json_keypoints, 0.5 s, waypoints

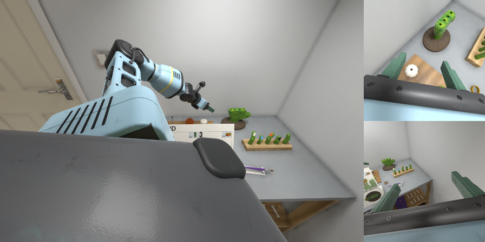R 434 -140 507, 70 64 -31, 71 -66 23, 110. L 433 709 177, 73 22 -65, 25 -97 -4, 75. Head 75 38. Camera 104 83 606, 20 76 -62, 97 -26 0
{"right": {"points": [350.6, -217.6, 544.3, 388.2, -97.4, 491.6, 480.8, -183.4, 521.9]}, "left": {"points": [345.2, 683.1, 254.4, 444.6, 663.4, 174.6, 420.8, 755.3, 178.7]}, "head": [1.310, 0.663]}

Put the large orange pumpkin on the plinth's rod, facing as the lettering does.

{"right": {"points": [350.7, -217.6, 544.0, 388.2, -97.4, 491.3, 480.9, -183.4, 521.5]}, "left": {"points": [282.5, 757.2, 195.6, 346.5, 717.5, 90.8, 335.2, 811.9, 91.3]}, "head": [1.309, 0.663]}
